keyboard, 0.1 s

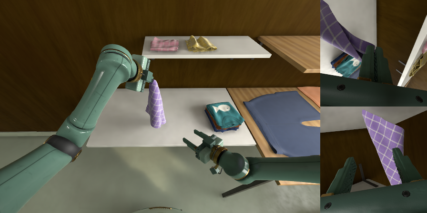R 140 517 284, -55 37 75, -80 0 -60, 60. L -42 306 425, 33 67 66, 24 -74 63, 2. Base. Head 0 48. Camera 1444, 0 74 67, 100 0 0

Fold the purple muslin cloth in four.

L> z2
